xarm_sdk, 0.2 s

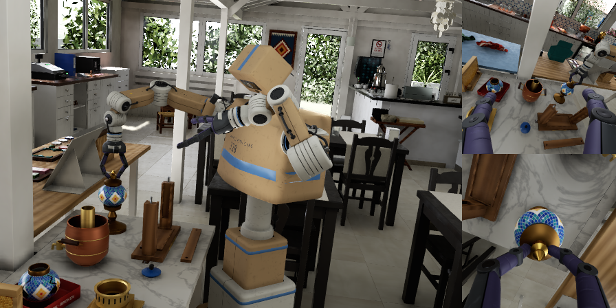R 431 -449 239, 0 0 -100, 97 -23 0, 23, tips 0 -20 146, 0 20 146. L 377 122 530, 58 -71 -40, -61 -71 35, 126, tips 0 75 146, 0 -74 147. Base. Camera 977 1363 792, -51 -83 -22, -86 50 8
right.set_servo_cartesian([431.1, -448.6, 239.2, 179.8, 0.0, 76.9])
right.set_gripper_position(156)
right.move_thumb(0.0, -19.9, 146.0)
right.move_index(0.0, 19.9, 146.4)
left.set_servo_cartesian([377.5, 121.7, 530.4, 138.7, -57.8, -4.3])
left.set_gripper_position(850)
left.move_thumb(0.0, 74.6, 146.0)
left.move_index(0.0, -74.1, 146.5)
base.move(0.0, 0.0, 0.0)

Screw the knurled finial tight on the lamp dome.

right.set_servo_cartesian([431.1, -448.6, 238.8, 179.8, 0.0, 76.9])
right.set_gripper_position(231)
right.move_thumb(0.0, -26.5, 146.0)
right.move_index(0.0, 25.9, 146.3)
left.set_servo_cartesian([377.4, 121.6, 530.4, 138.7, -57.8, -4.3])
